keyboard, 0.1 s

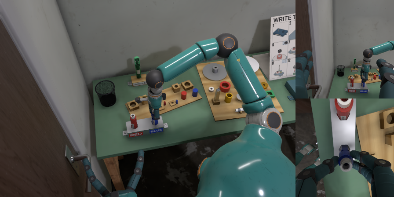R -24 949 699, -4 100 3, -20 -4 98, 19, tips 0 -18 145, 12 18 146, -12 17 146. L -129 640 320, -18 -11 98, 98 3 19, 126, tips 0 75 145, 12 -74 147, -12 -74 147. Base. Camera 1068, -5 77 64, 100 6 0

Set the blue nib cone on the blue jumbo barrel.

R> e12 x15
